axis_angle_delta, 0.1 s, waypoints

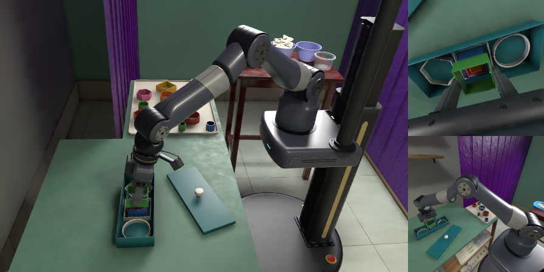R 629 343 72, 21 -1 -98, 2 100 0, 57. Base. Camera 581 1075 754, -14 -82 -56, -99 13 6

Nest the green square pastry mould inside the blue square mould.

position: 0.2 0.0 -0.8; rotation: -0.33 -0.15 0.93 0.6; gripper: 4.8
base: 0.0 -0.1 0.0
